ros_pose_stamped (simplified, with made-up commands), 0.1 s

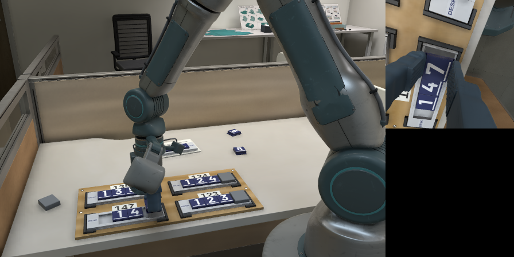R 360 266 46, -10 1 -99, -98 17 10, 34. Base. Camera -323 473 532, 84 -38 -38, -41 -91 0
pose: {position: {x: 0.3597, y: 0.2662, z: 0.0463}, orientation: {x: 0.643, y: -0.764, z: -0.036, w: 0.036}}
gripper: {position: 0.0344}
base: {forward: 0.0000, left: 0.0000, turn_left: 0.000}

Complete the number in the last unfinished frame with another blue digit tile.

pose: {position: {x: 0.3589, y: 0.2655, z: 0.0370}, orientation: {x: 0.643, y: -0.764, z: -0.036, w: 0.036}}
gripper: {position: 0.0267}
base: {forward: 0.0000, left: -0.0002, turn_left: 0.000}
